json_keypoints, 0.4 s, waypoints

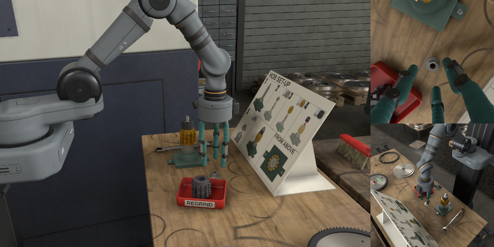R 573 90 58, 0 0 -100, 36 93 0, 51. Base. Camera 352 -818 538, 13 92 -36, 99 -15 -2
{"arm": {"points": [573.5, 90.1, 178.5, 560.6, 56.7, 58.6, 585.8, 122.7, 58.4]}, "base": [0.0, 0.0, 0.000]}

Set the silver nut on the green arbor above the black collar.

{"arm": {"points": [573.2, 91.6, 141.7, 565.5, 64.7, 21.7, 582.4, 117.8, 21.7]}}
